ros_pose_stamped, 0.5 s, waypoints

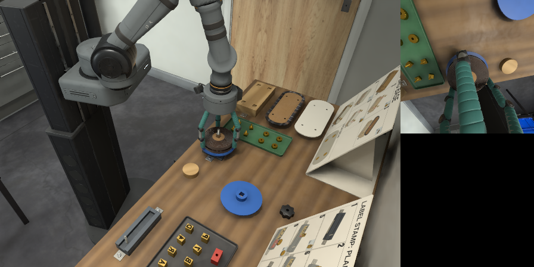R 456 -33 50, 0 -1 -100, 25 -97 1, 103. Base. Camera 598 -765 746, -20 72 -67, 96 26 -1
pose: {position: {x: 0.4563, y: -0.0330, z: 0.0505}, orientation: {x: 0.992, y: 0.127, z: 0.001, w: 0.003}}
gripper: {position: 0.1027}
base: {forward: 0.0000, left: 0.0000, turn_left: 0.000}

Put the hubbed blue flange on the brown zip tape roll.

pose: {position: {x: 0.4563, y: -0.0330, z: 0.0495}, orientation: {x: 0.992, y: 0.126, z: 0.000, w: 0.003}}
gripper: {position: 0.1148}
base: {forward: 0.0000, left: -0.0001, turn_left: 0.000}
